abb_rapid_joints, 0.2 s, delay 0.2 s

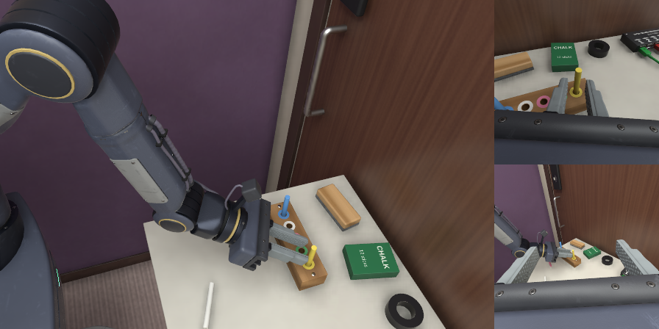R joints 51 -1 -1 115 67 86 50, 383 -319 1144, 66 74 -15, 75 -67 1, 110. L joints -43 64 -30 112 -3 -48 10, 568 -26 876, 83 -37 -42, -41 -91 0, 24. Torso joints 506. Camera 318 -329 1490, 28 62 -74, 94 -34 7
T_ROB_R: MoveAbsJ [51.0,-0.5,-1.0,114.8,66.6,86.0,50.5], vmax, fine, tool0;
T_ROB_R: g_MoveTo 110.0;
T_ROB_L: MoveAbsJ [-43.1,64.0,-29.8,112.4,-2.8,-48.5,10.2], vmax, fine, tool0;
T_ROB_L: g_MoveTo 24.3;
Set_torso [505.6];

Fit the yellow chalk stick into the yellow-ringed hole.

T_ROB_L: MoveAbsJ [-48.8,48.7,-32.1,121.1,-5.7,-32.6,8.6], vmax, fine, tool0;
T_ROB_L: g_MoveTo 33.3;
